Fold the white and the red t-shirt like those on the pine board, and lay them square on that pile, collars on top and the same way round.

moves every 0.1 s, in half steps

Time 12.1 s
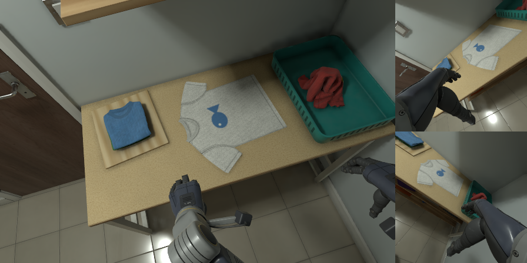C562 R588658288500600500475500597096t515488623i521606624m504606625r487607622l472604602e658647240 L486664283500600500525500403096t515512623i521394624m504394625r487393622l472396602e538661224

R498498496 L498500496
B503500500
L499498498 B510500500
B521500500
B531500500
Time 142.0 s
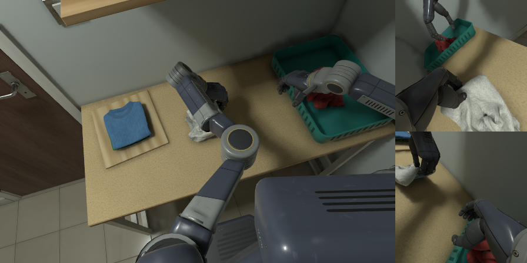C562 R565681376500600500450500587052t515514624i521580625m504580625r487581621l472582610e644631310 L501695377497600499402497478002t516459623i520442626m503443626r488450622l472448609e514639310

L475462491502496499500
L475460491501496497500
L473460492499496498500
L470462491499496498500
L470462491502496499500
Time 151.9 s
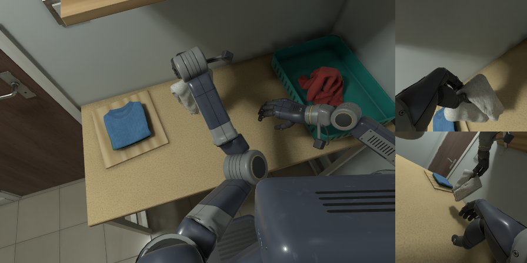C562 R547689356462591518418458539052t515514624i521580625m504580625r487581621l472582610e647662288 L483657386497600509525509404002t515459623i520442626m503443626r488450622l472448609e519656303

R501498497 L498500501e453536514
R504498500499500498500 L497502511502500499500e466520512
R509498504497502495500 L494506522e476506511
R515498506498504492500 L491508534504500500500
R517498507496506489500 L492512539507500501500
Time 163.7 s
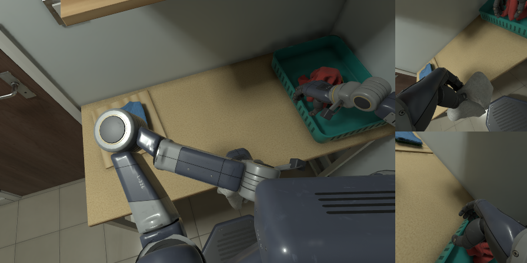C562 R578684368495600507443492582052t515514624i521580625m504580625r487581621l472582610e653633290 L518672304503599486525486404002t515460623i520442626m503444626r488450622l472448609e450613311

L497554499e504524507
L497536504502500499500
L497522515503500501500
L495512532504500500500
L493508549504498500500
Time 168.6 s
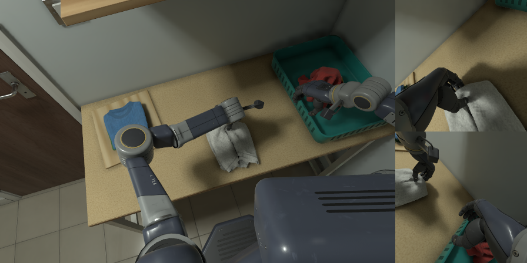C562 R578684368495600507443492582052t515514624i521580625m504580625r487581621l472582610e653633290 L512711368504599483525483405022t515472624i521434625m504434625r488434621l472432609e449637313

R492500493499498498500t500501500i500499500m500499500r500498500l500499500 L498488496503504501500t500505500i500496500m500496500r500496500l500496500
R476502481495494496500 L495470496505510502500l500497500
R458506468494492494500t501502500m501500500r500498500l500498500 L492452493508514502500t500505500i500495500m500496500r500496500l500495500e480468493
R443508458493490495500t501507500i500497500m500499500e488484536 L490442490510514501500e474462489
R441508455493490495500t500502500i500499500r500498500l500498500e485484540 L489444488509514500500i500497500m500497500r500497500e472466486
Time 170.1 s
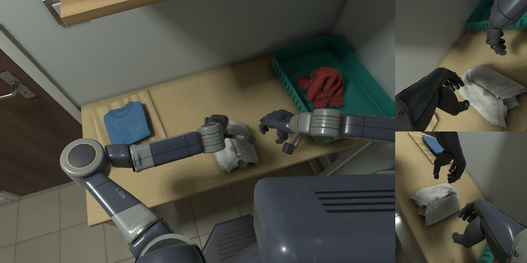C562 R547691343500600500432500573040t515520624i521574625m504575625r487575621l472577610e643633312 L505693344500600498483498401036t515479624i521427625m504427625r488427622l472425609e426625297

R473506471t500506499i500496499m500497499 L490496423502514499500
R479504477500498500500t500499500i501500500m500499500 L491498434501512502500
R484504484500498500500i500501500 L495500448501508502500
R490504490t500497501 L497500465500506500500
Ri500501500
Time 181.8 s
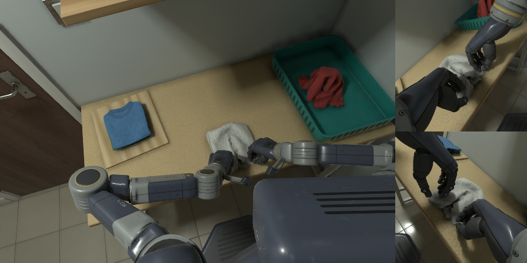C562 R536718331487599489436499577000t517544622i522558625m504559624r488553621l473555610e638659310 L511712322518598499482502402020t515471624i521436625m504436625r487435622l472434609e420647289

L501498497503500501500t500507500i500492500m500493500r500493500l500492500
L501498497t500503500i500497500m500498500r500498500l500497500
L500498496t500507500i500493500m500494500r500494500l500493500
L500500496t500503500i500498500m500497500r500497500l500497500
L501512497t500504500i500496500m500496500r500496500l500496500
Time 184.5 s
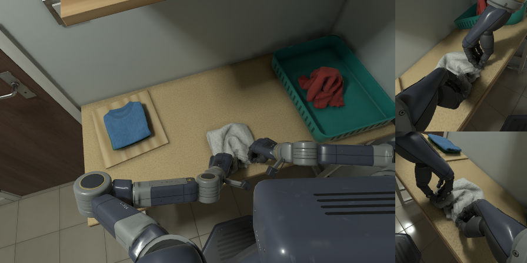C562 R536717331486598489436500577000t515552619i523554624m503558625r488552621l473554610e638659310 L511718322518598501482505402000t516453619i521443623m504439624r488435621l472437610e420652288

Ri497484493 Lm500503500l500503500
Lt500496499i499505499
Ri495487494m502489496 Lt500495499m500503500l500502500
Lt501495498i499506498l500502500
Lt501494498i500506498m500503499l500502500
Lt501494497i500507498l500502500
hold
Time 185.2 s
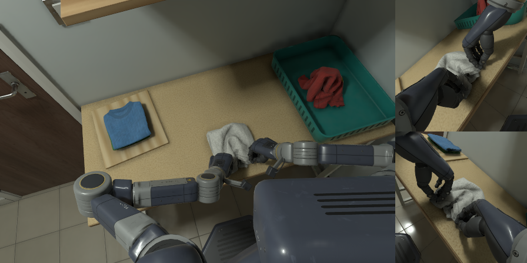C562 R536717331486599489436500577000t516553619i524551624m504558625r488551621l473553610e638659310 L511718322518598501482505402000t516452620i521443624m504444623r488435621l472443610e420652288

Lm500501500
Lt501494498l500501500
Lm500501500
Li500507498
Lt501493497i500508497m500502500l500501500
hold
Lt501492497
Ll500501500
Li499508497
Lm500502499
hold
Li499509497
hold
Ll500501500
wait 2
R502500499 L498500496
R503496501 L497494499e502488504
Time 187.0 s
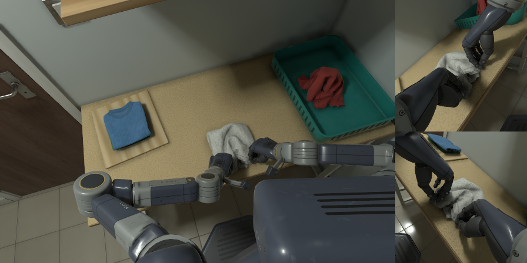C562 R536717331487599489436500577000t516553619i524551624m504558625r488551621l473553610e638659311 L511717322518598501482504402000t515452621i521444625m504446623r488435621l472446610e420652288

R502488504 L496488502e500482504
R500480504 L497480504r500502499
R498474505t504520488i496487493l500499500 L495474507
R499472507 L493472508
R500470509 L493472508
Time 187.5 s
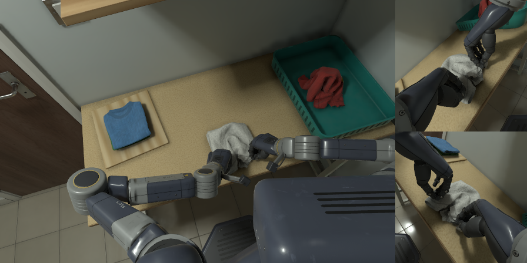C562 R536713333487599489436500577000t515553619i524551624m504558625r488551621l473553610e639655313 L510713324518598500482504402000t515452621i521444625m504446623r488438621l472446610e419646288

R502470508 L495472507
R502472508 L495472507t500508504i500501501m500500502r500501501l500504500
R499474507 L494472506t500506504i500503501m500501502r500502501e498470501
R499474507 L494474506t500504503i500504500m500502501r500503501l500501500
R498478505 L494478506t500501500m500500501r500506500
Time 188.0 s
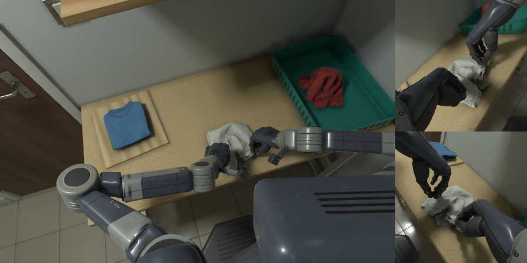C562 R537705336487599489436500577000t515553619i524550623m504558625r488551621l473552610e639649315 L508705326518598500482504402000t515458624i521445626m504447625r488439621l472449610e418639288

R499484503 L496484505t501492497i500506498m500502499r500510500
R500490500 Lt502484493i500509496m501504498
Lt502481492i499511495m501505497
Lt501490496i499507497m500502499
L499498498t501500500i499502499m500500501
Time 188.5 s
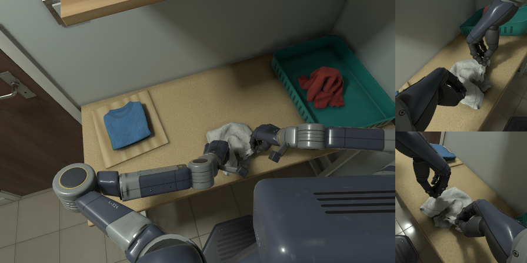C562 R537702337487599489436500577000t515553619i524550623m504558625r488551621l473552610e639647315 L508702327518598500482504402000t514454623i521446625m504448624r488449621l472448610e417637288

R499498498 L494496497t501501500i500502500
R499494498 L489494497501500502500
R499492498502502499500 L484492495500502504500t500501500i501501500m500499500r500498500l500498500
R500490500 L478488494t500505501i501498500m500496500r500495500l500495500
R500488500501502497500 L472486495500502504500t500510501i500493500m500492500r500492500l500492500
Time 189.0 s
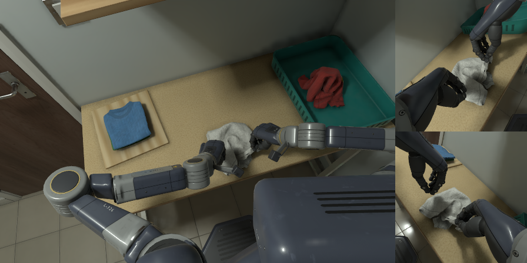C562 R537700337487599490437500578000t515553619i524550623m504558625r488551621l473552610e639646316 L503700327515599500481503402000t515459624i522446626m504446625r488446621l472445610e415634285

R499486503501502497500 L470484496500504504500t500507501i500496500m500495500r500494500l500495500
R498486505504502498500 L470484498500502504500t500509500i500492500m500492500r500492500l500492500
R498488505504504498500 L470486498501502506500t500503500i500497500m500497500r500496500l500496500e487462475
R498486508 L470486500501502506500t500506500i500494500m500493500r500493500l501493500
R499484510501502497500 L471484502498502505500t500503500i500497500m500497500r500496500l500496500
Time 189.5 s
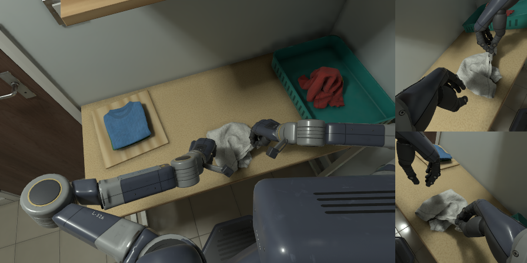C562 R536697339489599492439500579000t515553619i524550623m504558626r488551621l473552610e637644318 L495696327511599500479503402015t515468624i521438626m504438625r488438621l472436610e411625278

R499486510501502497500 L471484502498504505500t500507500i500494500m500493500r500493500l500493500
R497486511502502499500 L474486503501504506500t500503500i500497500m500497500r500497500l500497500
R497484511504504498500 L475486504501502506500t501507500i500494500m500494500r500494500l500494500e493488479
R498484513 L475486504500502504500t501503500i500497500m500497500r500497500l500497500e491502475
R496486514501502497500 L476486506500502504500t500507500i500494500m500494500r500494500l500493500e489500476
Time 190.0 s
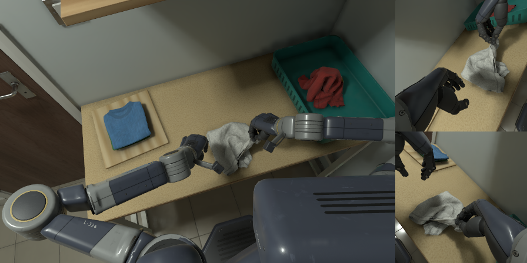C562 R536693343491599493441500581000t515553619i524550623m504558626r488551621l473552610e635641321 L488693328505600500476501403030t515476624i521431626m504430625r488430621l472428610e409619271

R496484514501502497500 L477486508500502504500t500503500i500497500m500497500r500497500l500497500e496502484
R497484515502504499500 L480486509501502506500t500506500i500494500m500494500r500494500l500494500e492504486
R495484516502504499500 L481486506501502506500t500503500i500497500m500497500r500497500l500497499e495504487
R496484518503504496500 L480486509500504504500t500505500i499495500m500496500r500496500l500495499e498504488
R497484520503504496500 L480488513499504503500e496506489
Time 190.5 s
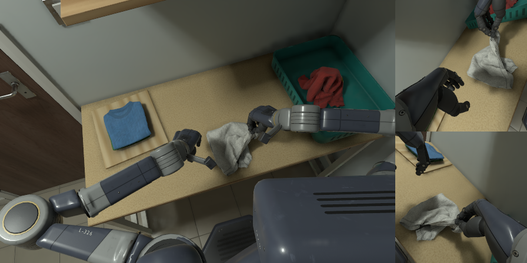C562 R534688348493600495444500583000t515553619i524550623m504558626r488551621l473552610e632638325 L481688332500600500473500404044t515483624i521424626m504424625r488423621l473421609e408620266

R493480524504506498500 L480486518m500498500r500498500l500498500e494514489
R491480530503508496500 L479486520500504500500e493512488
R490478535503508496500 L478484523e499500494
R490478540501506497500 L478484526500504500500e501492497
R490478544501506497500 L479484528
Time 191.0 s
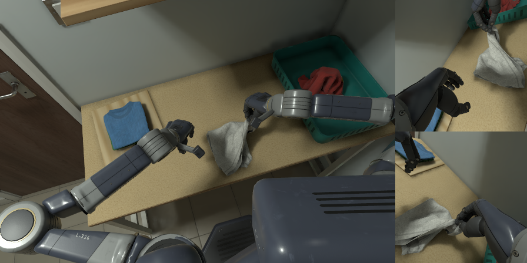C562 R532683359496600497450501586000t515553619i524550623m504558626r488551621l473552610e627633330 L475685339500600500470500405047t515484624i521422626m504422625r488422621l473420609e407621263

R491478546504508498500 L480486527500504500500
R489480547504508498500e471482518 L482488526
R487482548503508496500 L484488525503504501500
R487484548503508496500 L487490518
R488488545503508496500 L491494512500504500500
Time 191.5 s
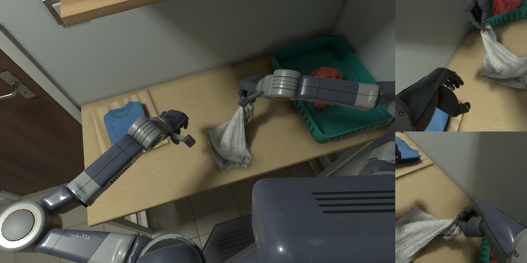C562 R528678373499600499456500590000t515553619i524550623m504558626r488551621l473552610e620629335 L470682345500600500467500406047t515484624i521422626m504422625r488422621l473420609e407621264

R491494541504506498500 L497496506
R492500541502506499500e477496512 L499496503
R492506541500508500500
R490508540502508499500
R490514540502506499500i496488494
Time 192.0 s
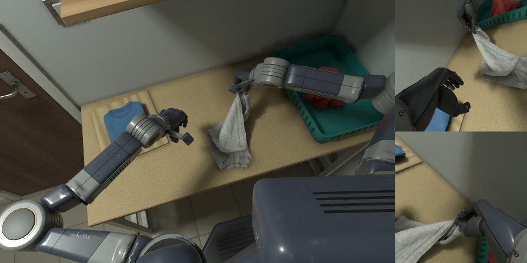C562 R526679383500600500462500593000t515553619i524550623m504558626r488551621l473552610e613629339 L470681346500600500466500406047t515484624i521422626m504422625r488422621l473420609e407621264

R491516541501506502500 L501500497
R491520541501508502500
R492524541500508500500i496487494e473510513
R492526539502506499500e472508511
R492526539503506501500e473512510
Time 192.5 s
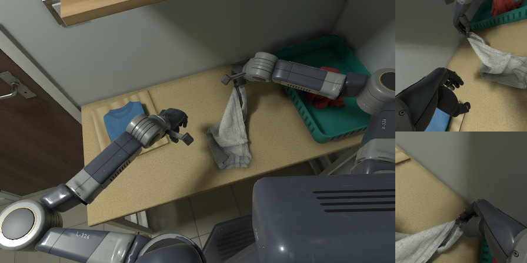C562 R523685395500600500468500595000t514553619i521553624m503558626r488551621l473552610e606632342 L470681346500600500466500406047t515484624i521422626m504422625r488422621l473420609e407621264

R491528537501508502500i499484492
R491528534500508500500r500499500
R493528533500506500500
R495528532502506499500m501486493
R494530531i497488494
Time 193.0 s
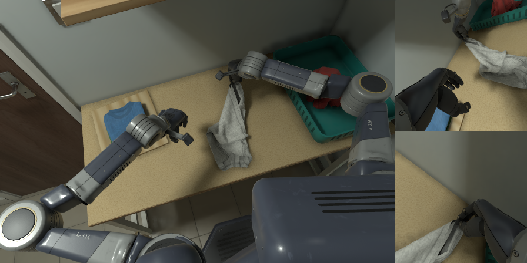C562 R521695407501600500475500597000t513554619i522549623m503560627r488550621l473552610e598637344 L470681346500600500466500406047t515484624i521422626m504422625r488422621l473420609e407621264

R493530529501502502500
R496532527
R496534525t509519489
R496538525e471518502
R495538523e470514503
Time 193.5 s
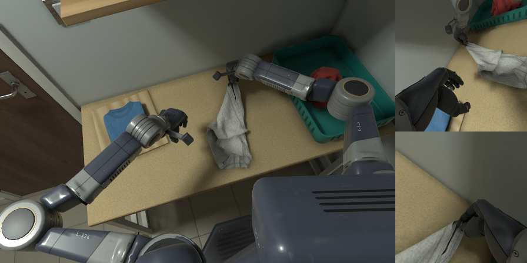C562 R519705415500600500475500597000t510554618i518549623m501561627r488551621l473552610e592643345 L470681346500600500466500406047t515484624i521422626m504422625r488422621l473420609e407621264

R497534520i502488494
R497530515
R497522511
R499516507
hold
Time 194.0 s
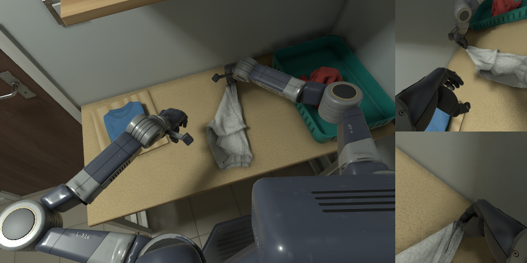C562 R518712419500600500475500597000t510554618i518549623m502561627r488551621l473552610e587647345 L470681346500600500466500406047t515484624i521422626m504422625r488422621l473420609e407621264

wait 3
R504500498
hold
R504498498
hold
hold
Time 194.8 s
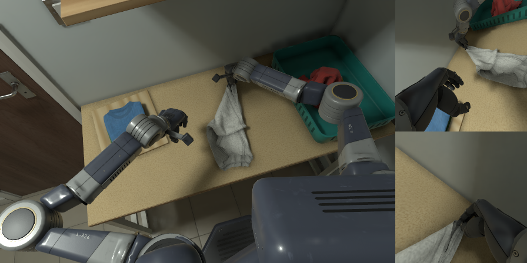C562 R518712419500600500475500597000t510554618i518549623m502561627r488551621l473552610e587647345 L470681346500600500466500406047t515484624i521422626m504422625r488422621l473420609e407621264

hold
R503492494
R503486489
R505476484503500501500
R506468481
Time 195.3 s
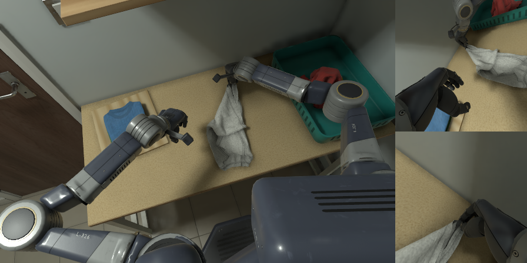C562 R519708416500600501475498597000t510554618i518549623m502561627r488551621l473552610e589646345 L470681346500600500466500406047t515484624i521422626m504422625r488422621l473420609e407621264

R507464476503500501500
R508460473505500502500e527478499
R507458471e526476497
R507458471503500501500e521480497
R507460471504500500500e525478496
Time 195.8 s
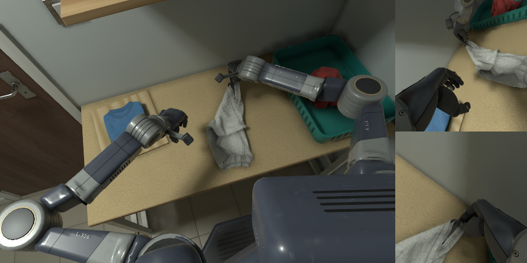C562 R520697409499600505475494597000t510554618i518549623m502561627r488551621l473552610e597640344 L470681346500600500466500406047t515484624i521422626m504422625r488422621l473420609e407621264

R507460471505500502500
R509460470
R509458470503498501500 L501498497500502500500t500501500m500499500r500499500l500499500
R506460469505498502500 L501498497504506498500
R508460468508498502500 L500500496507510496500t500502500i500498500m500498500r500498500l500499500
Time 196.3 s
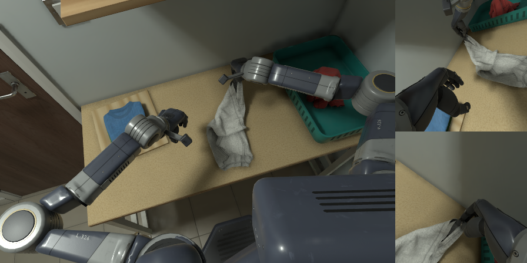C562 R522687402497599510475490596000t510554618i518549623m502561627r488551621l473552610e604635342 L470681346501600501464501407048t515485624i521422626m504422625r487421621l473419609e407622263

R507462467505498502500e522482495 L499500494509512495500l500499500
R507462467505498502500e517478493 L499500494508512493500t500502500m500498500r500498500l500498500
R507462467508498502500e520480491 L499500494508512493500m500499500e493522479
R509464466508496502500 L498500492509512495500t500502500i500498500m500499500r500498500l500498500
R509464466505496502500 L498500492509512495500m500499500r500499500
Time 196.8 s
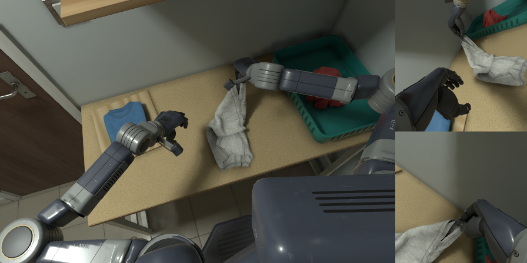C562 R524676393495598517472482594000t510554618i518549623m502561627r488551621l473552610e611630339 L469682345507599509452511413052t515487624i521420626m504420625r487419621l472416609e404628257

R509464466505498502500 L498502492509512495500m500498500r500498500l500499500
R509464466506498503500 L498502492509512495500r500499500
R509464466506498503500 L499502489508512493500t500502500i500498500m500498500r500498500l500499500
R509464466507498501500e513478491 L499502489508512493500l500499500
R509462466507498501500e515476490 L499502489509512495500t500502500m500498500r500498500l500498500
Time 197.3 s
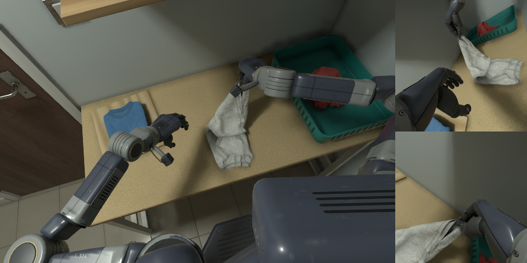C562 R526667385493597523471476593000t510554618i518549623m502561627r488551621l473552610e616625337 L469682343513598515444520420056t515489624i521417626m504417625r487417621l472415609e404638250

R508464464505496502500e517482489 L497502490509512495500m500499500
R509464466506498503500e517486489 L498502492509512495500t500502500i500498500m500498500l500498500
R507464467506498503500e510484490 L500504491509512495500m500499500r500499500
R507462467507498501500e513482491 L500504491508512493500t500502500i500498500m500498500r500498500l500499500
R509462466507496501500 L500504491508512493500
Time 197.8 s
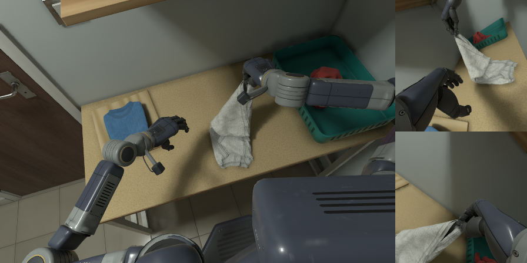C562 R528656375490595530469468590000t510554618i518549623m502561627r488551621l473552610e620620333 L468683341522595522436531430061t515491624i521415626m504415625r487415621l472412609e405648244

R508462468506496503500e513498491 L500504491509512495500t500502500i500498500m500498500r500498500l500498500
R509462470506498503500e511506494 L501504493508512493500l501500500
R508462468508496502500e509508495 L504504495509514491500t500502500i500498500m500498500r500498500l500498500
R509460470508496502500e511506494 L507506496508514489500l500499500
R507460471508496502500e508510498 L509508495508512489500t500502500i500498500m500498500r500498500l500499500
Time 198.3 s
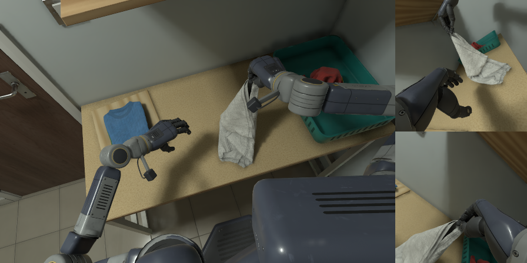C562 R530645367486592537467461586000t510554618i518549623m502561627r488551621l473552610e624621331 L469685340532591526431542441065t514493624i521413626m504413625r487412621l472410609e408660241

R506460469508494502500e505506497 L511508496509512491500l500499500
R507460471509496504500e508508498 L514508497509514491500t501503500i500498500m500498500r500498500l500498499
R510460472509496504500e506502494 L517510498508514489500
R508460473506496503500e509498495 L515510499508514489500i500498500m500498500r500498500
R506462474506496503500e498504501 L515510499507512492500t500501500
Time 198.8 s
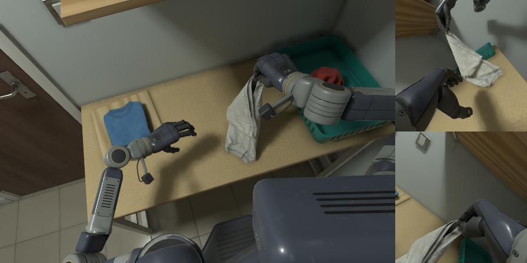C562 R531634360481588543465453581000t510554618i518549623m502561627r488551621l473552610e625621330 L474688340545585528429553454071t515496624i521410626m504410625r487410621l473411609e413670242

R505468477506496503500 L515508499505510493500t500501500l499496499
R505476484505496502500 L512506498505508493500m500499500
R503482489 L508504498504506495500
hold
hold
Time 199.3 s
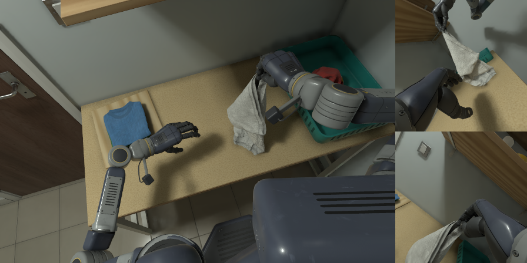C562 R532629357479587545464450579000t510554618i518549623m502561627r488551621l473552610e626621330 L476689340550582528429558460072t515497624i521410626m504409625r487409621l472408608e416675243

hold
R503498496501500502500
R503498496
hold
hold
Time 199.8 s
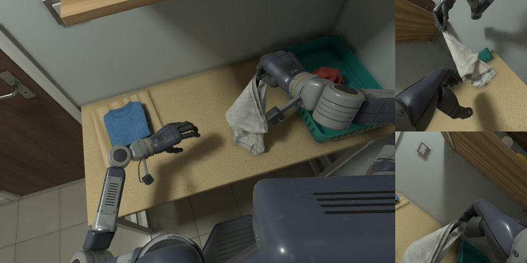C562 R532629357479587545464450579000t510554618i518549623m502561627r488551621l473552610e626622329 L476689340550582528429557460072t515497624i521410626m504409625r487409621l472408608e416674243

hold
hold
hold
hold
hold
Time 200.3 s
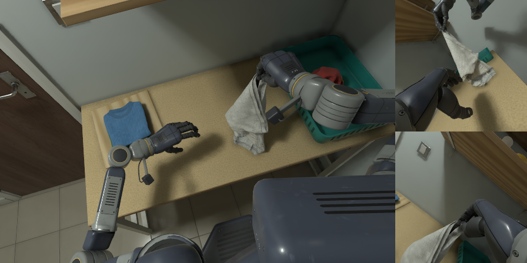C562 R532629357479587545464450579000t510554618i518549623m502561627r488551621l473552610e626622330 L476689340550582528429557460072t515497624i521410626m504409625r487409621l472408608e416674243

hold
hold
hold
hold
hold
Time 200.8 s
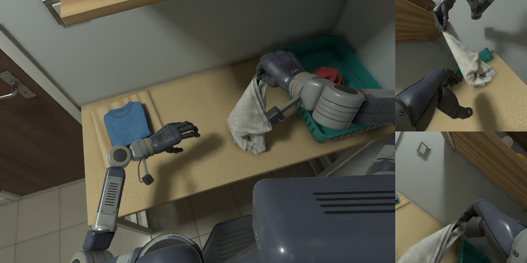C562 R532629357479587545464450579000t510554618i518549623m502561627r488551621l473552610e626622330 L476689340550582528429557460072t515497624i521410626m504409625r487409621l472408608e416674243

hold
hold
hold
hold
hold
